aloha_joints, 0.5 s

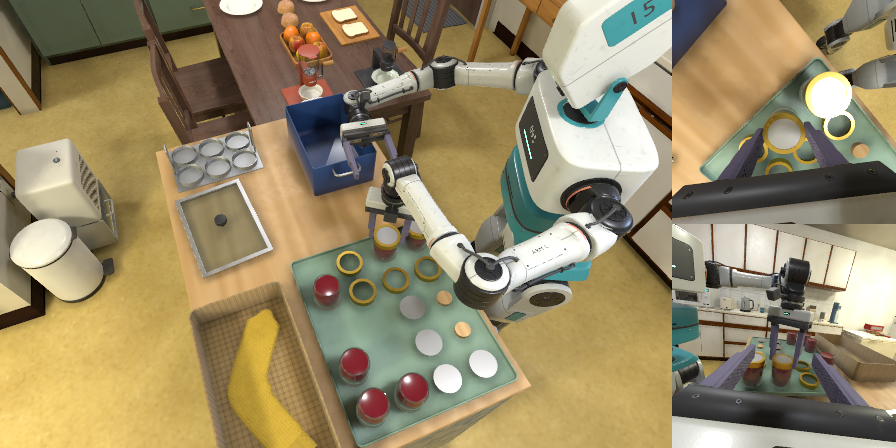R joints 68 30 -74 60 -22 79 -95, 504 -11 183, -30 95 -8, 95 30 0, 104. L joints 94 35 -93 100 -87 88 -34, 464 141 94, 1 0 -100, -99 15 -1, 73. Torso joints 386. Base. Camera 553 795 1068, 4 -57 -82, -100 -8 0
[1.641, 0.616, -1.623, 1.738, -1.521, 1.543, -0.601, 0.57, 1.189, 0.523, -1.295, 1.041, -0.389, 1.385, -1.654, 0.82, 0.386, 0.000, 0.000, 0.000]

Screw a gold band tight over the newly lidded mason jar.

[1.638, 0.613, -1.624, 1.736, -1.523, 1.543, -0.603, 0.66, 1.188, 0.522, -1.295, 1.041, -0.389, 1.385, -1.654, 0.82, 0.386, 0.000, 0.000, 0.000]
